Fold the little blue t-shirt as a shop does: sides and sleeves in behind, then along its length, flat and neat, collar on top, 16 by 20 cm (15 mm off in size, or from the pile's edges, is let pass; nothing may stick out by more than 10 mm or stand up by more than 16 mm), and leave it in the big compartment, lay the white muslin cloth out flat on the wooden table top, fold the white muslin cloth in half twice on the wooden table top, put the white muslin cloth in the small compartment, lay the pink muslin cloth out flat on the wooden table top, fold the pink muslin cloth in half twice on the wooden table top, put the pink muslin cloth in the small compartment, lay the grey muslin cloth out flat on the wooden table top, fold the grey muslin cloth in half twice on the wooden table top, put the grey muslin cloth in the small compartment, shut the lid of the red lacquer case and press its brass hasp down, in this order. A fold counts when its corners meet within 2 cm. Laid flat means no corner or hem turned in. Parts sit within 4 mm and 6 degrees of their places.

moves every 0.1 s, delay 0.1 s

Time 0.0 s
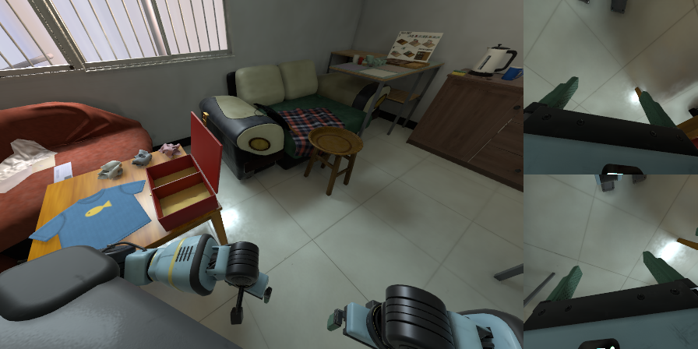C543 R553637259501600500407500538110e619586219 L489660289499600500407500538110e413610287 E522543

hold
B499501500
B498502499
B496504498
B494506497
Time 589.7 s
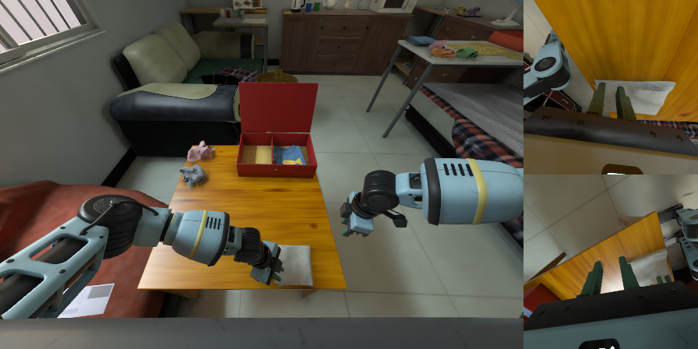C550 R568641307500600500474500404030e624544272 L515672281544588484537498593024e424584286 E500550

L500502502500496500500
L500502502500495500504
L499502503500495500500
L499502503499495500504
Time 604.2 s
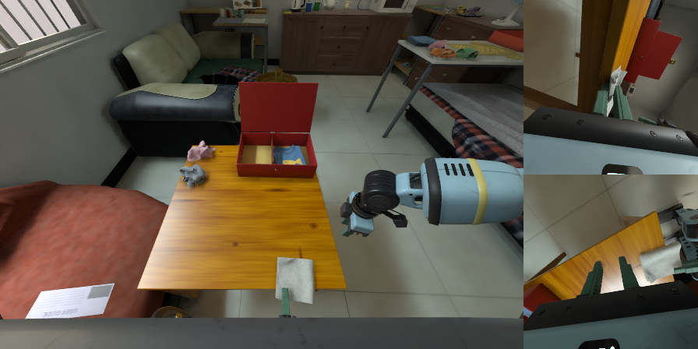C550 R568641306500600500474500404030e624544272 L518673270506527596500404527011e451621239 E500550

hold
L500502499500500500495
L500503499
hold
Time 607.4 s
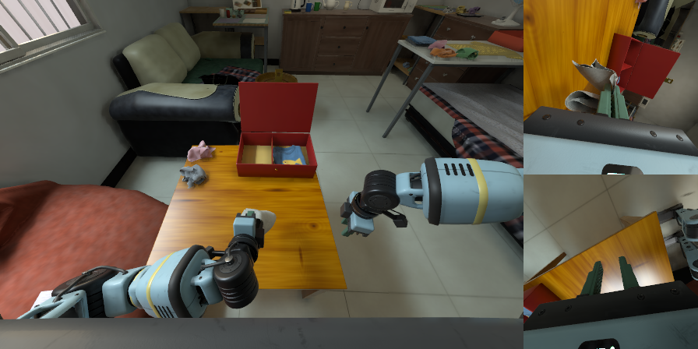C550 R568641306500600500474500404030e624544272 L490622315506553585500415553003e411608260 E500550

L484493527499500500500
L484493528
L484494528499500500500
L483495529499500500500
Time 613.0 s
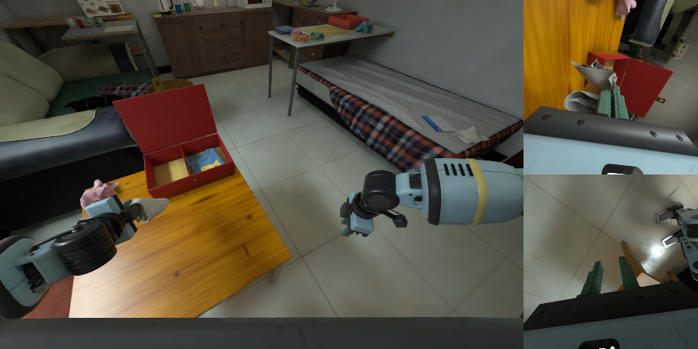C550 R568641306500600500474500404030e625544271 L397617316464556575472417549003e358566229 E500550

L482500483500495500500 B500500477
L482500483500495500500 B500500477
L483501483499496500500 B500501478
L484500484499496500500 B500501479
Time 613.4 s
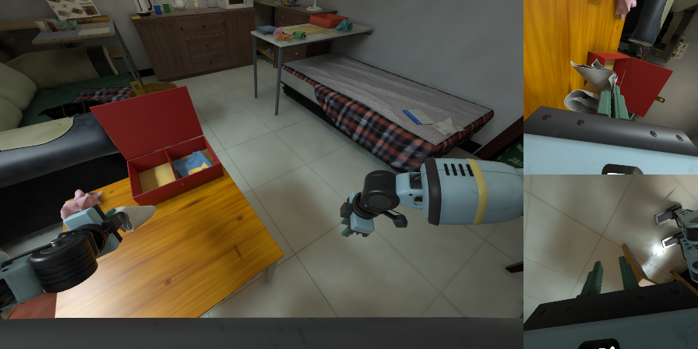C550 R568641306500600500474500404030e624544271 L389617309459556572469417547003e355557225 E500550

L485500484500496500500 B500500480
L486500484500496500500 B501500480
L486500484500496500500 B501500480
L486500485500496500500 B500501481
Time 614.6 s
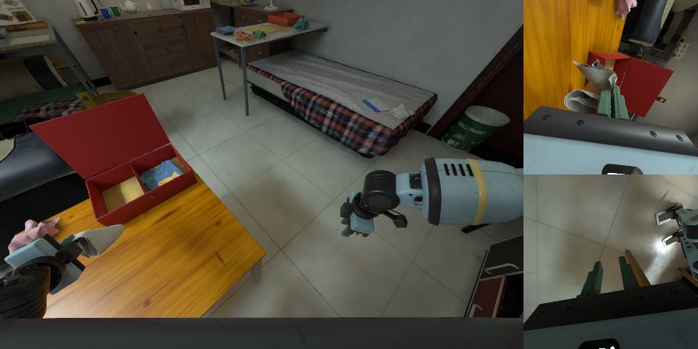C550 R568641307500600500474500404030e624544271 L373617290448556565462417541003e354537219 E500550

L494500491500498500500 B500501490
L494500492500498500500 B500501491
L495500493 B500500492
L496500495500499500500 B500500494
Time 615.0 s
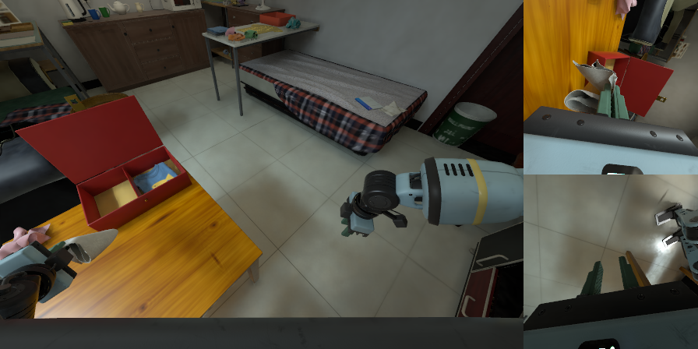C550 R568641307500600500474500404030e624544272 L371617286447556564461417540003e354534218 E500550

L497500496499498500500 B500500495
L497500496 B500500496
L498500497 B500500497
B500500498
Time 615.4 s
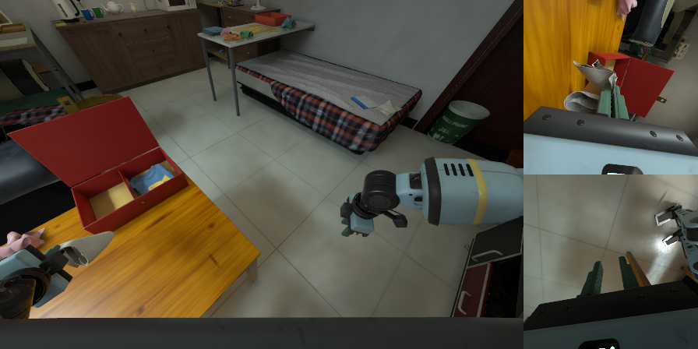C550 R568641306500600500474500404030e624544272 L369617284445556562461417540003e354533218 E500550

hold
hold
hold
E505500
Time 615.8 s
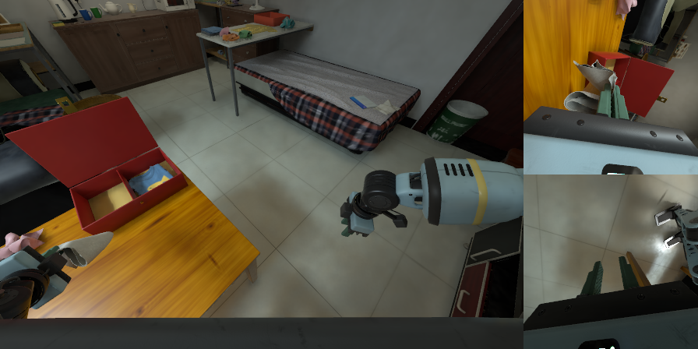C550 R568641307500600500474500404030e624544272 L369617284445556562461417540003e354533218 E500550

E525498
E557494
E591491
E617488
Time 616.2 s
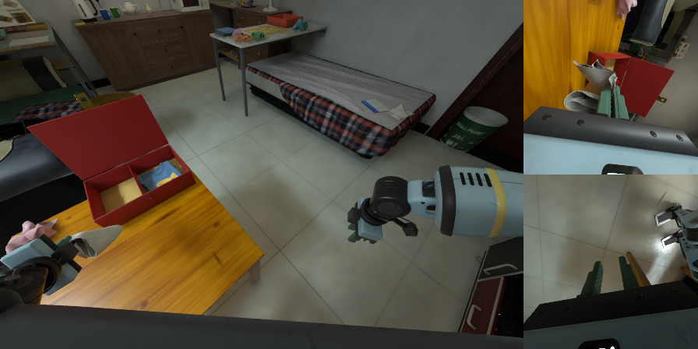C549 R578641296500600500461500408030e628544254 L378617302455556569467417545003e353533238 E508549

E629487
E625487
E606489
E574493
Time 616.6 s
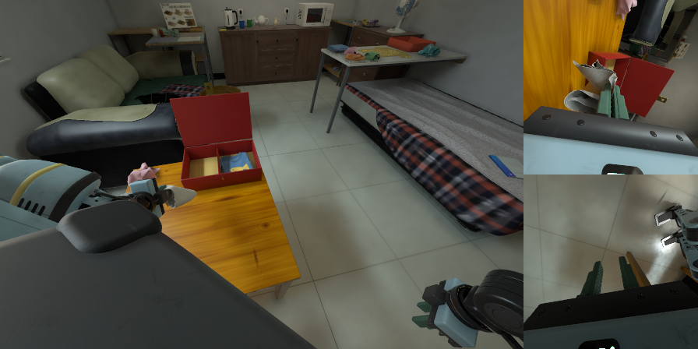C546 R601642246500600500419500441030e622545184 L432619353497556583495417556003e378534311 E539546

hold
hold
hold
hold
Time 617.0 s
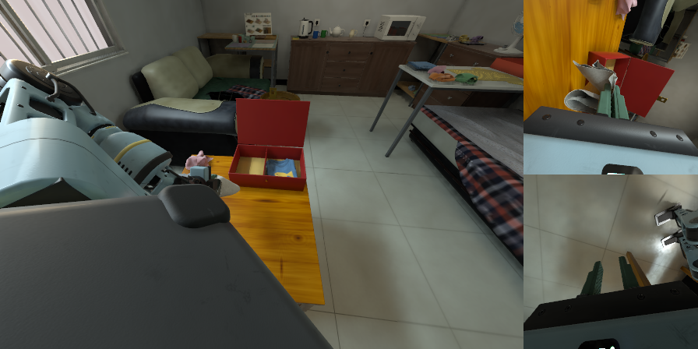C545 R602642226500600500409500458030e611546161 L457619364513556582505417556003e396534333 E550545

hold
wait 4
L501499502499498498500
L503499504497496496500
L506498506495493494500
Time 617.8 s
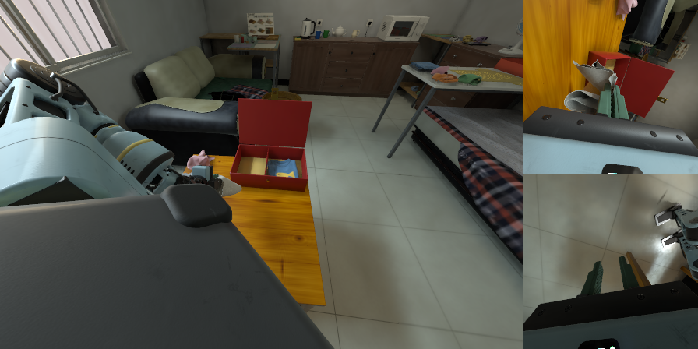C545 R602642226500600500409500458030e611546161 L457619365512557581503418557003e396534333 E550545

L508497508493491492500
L509498510492490491500
L509498510492489491500
L509497510492489491500
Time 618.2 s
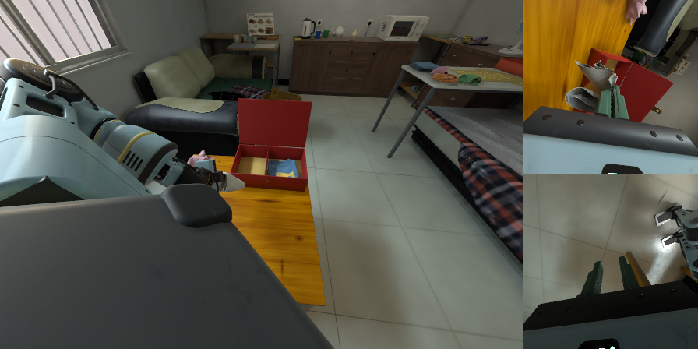C545 R602642226500600500409500458030e611546161 L461618369508564577484425564003e396535333 E550545

L509497510493489490500
L509497511493488490500
L509498510492489490500
L508498510492489490500
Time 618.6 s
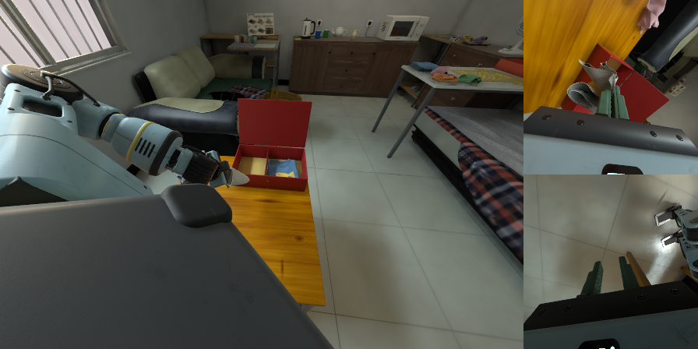C545 R602642226500600500409500458030e611546161 L465617373505571570462436567003e396537334 E550545

L508497511492489491500
L509498511493489491500
L509498510493488490500
L508498510494487491500
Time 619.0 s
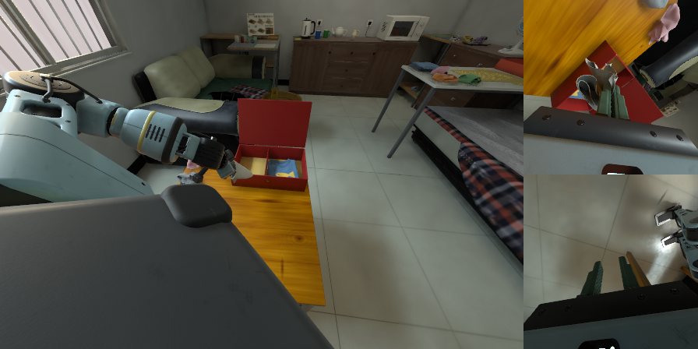C545 R602642226500600500409500458030e611546161 L469616378505578562443451566003e397540334 E550545

L508497511496487491500
L508498510496486491500
L509497510496486492500
L508497510496486492500
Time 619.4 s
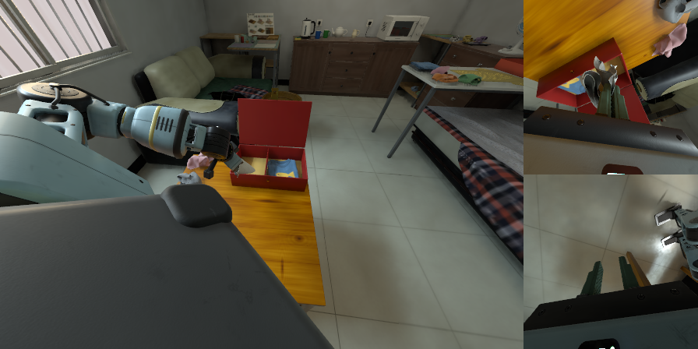C545 R602642226500600500409500458030e611546161 L472615382504582557424465555003e399546336 E550545

L508498510496486491500
L508498511496486491500
L508498511496487492500
L508498510496487492500
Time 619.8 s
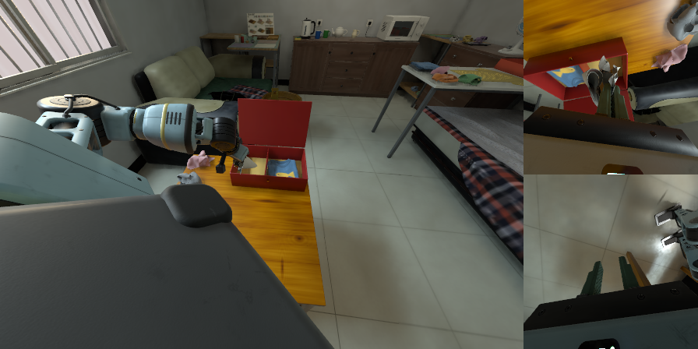C545 R602642226500600500409500458030e611546161 L476614387503585552410479539003e402551338 E550545

L508499510496486491500
L508499511496486491500
L508499511496486491500
L507499510498486492500
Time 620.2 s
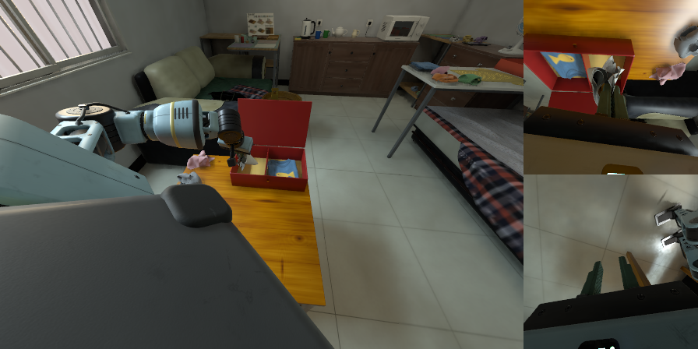C545 R602642226500600500409500458030e611546161 L479613391504588547402493520003e406557339 E550545

L507500510499486492500
L508500511500485492500
L508500511500485492500
L507500511500485492500
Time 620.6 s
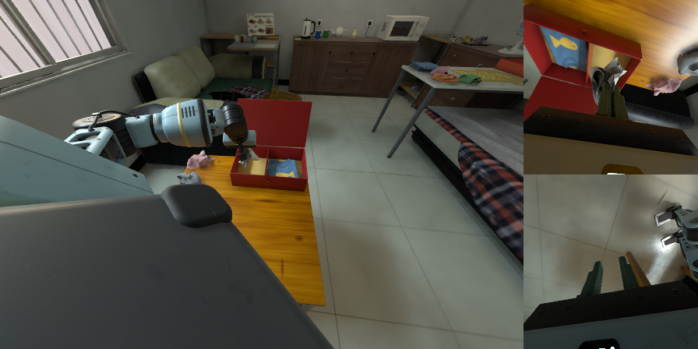C545 R602642226500600500409500458030e611546161 L483613396504588547400506498003e410562340 E550545

L507499511500486492500
L507499510499486492500e510507503
L507500510499485492500e511507503
L506500511500485492500
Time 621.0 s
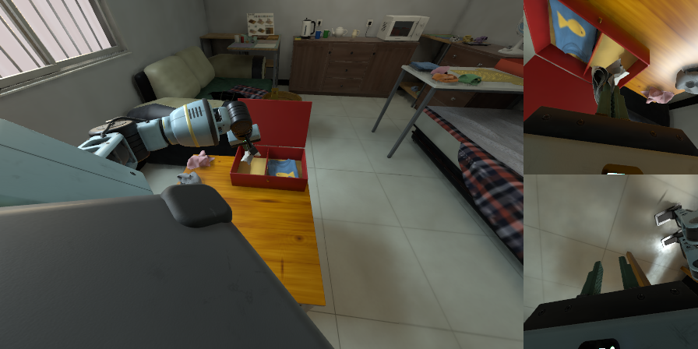C545 R602642226500600500409500458030e611546161 L486613400504588547405518476003e414566342 E550545

L506500511500485492500
L505500511499485492500
L505500511500486492500
L504500511501486492500
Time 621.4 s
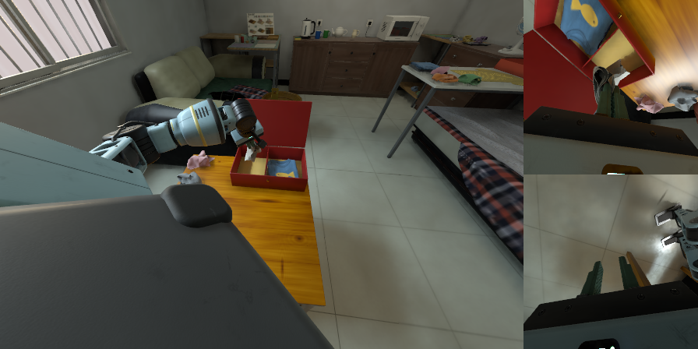C545 R602643226500600500409500458030e611546161 L488613405504588547416528454003e419570342 E550545

L503500510502486491500
L504500510503486491500
L504501511503486491500
L504502511503486490500
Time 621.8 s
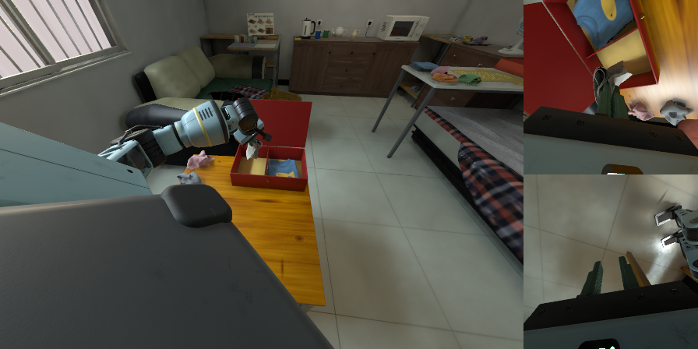C545 R602643226500600500409500458030e611546161 L490613410505586550431540439003e422573342 E550545

L503502511503486490500
L503502511503487491500
L503503510503487491500e506505500
L502503510503486491500e505504500
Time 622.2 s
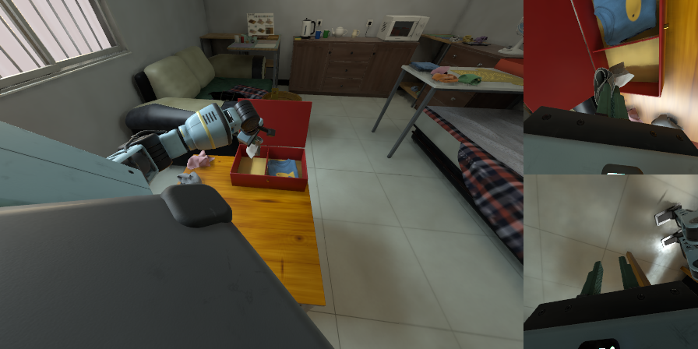C545 R602643226500600500409500458030e611546161 L491615415507583555452551429003e424576342 E550545

L502502511503486491500
L502503511503487491500
L502502510503488491500
L501503507502491493500
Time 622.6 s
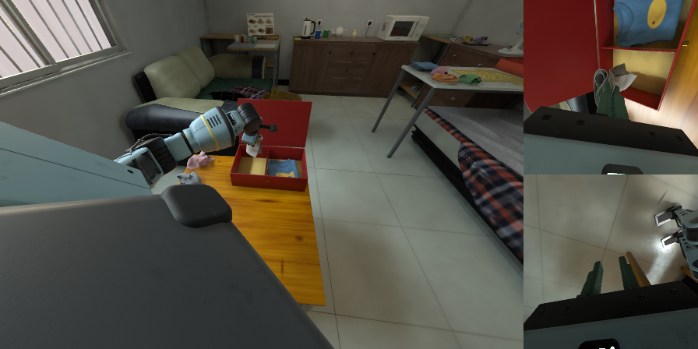C545 R602643226500600500409500458030e611546161 L492616419506580560475559423003e427579341 E550545

L501501504501494496500
L500501502500496498500
L500500501
hold
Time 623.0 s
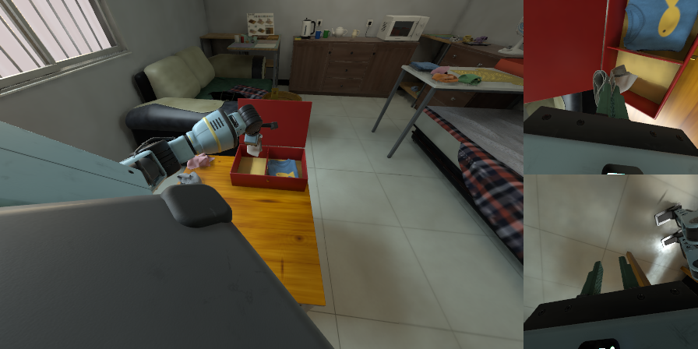C545 R602643226500600500409500458030e611546161 L492617421505579561485561422003e428580341 E550545

hold
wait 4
L500500501499501498500
L500499501497501495500
L500499502494502492500
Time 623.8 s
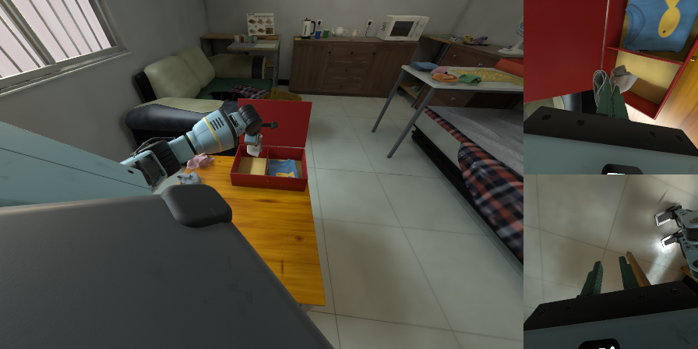C545 R602643226500600500409500458030e611546161 L493616421507580560486561422003e428580341 E550545

L500498502493503489500
L500498502492503487500
L500498503491503486500
L500498503491503486500
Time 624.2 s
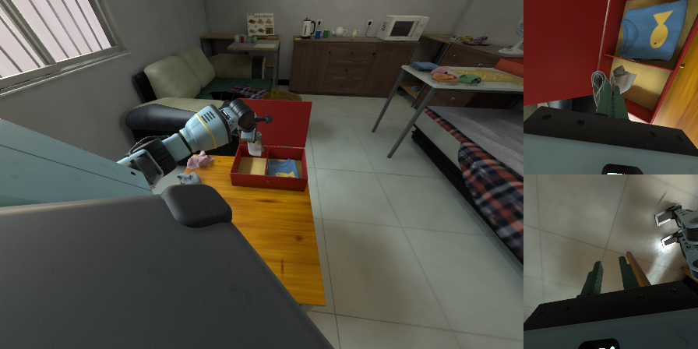C545 R602643226500600500409500458030e611546161 L493615422524583550492553416003e425579341 E550545

L500498503491503487500
L500497503491503487500
L501497504491503486500
L500498504491503486500
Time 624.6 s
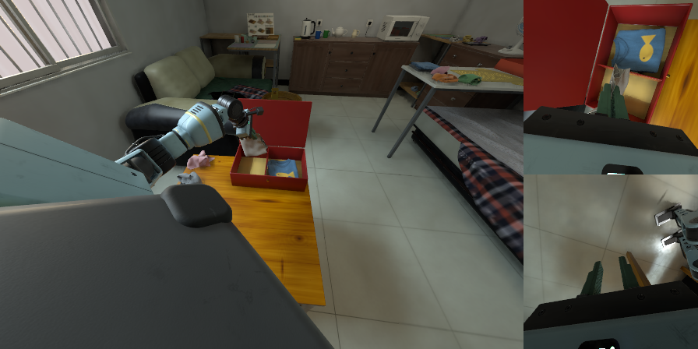C545 R602643226500600500409500458030e611546161 L493614423543582537498542409003e425579341 E550545

L500498503492503486500
L500499503492502486500
L500499503492501486500
L500499503492500486500
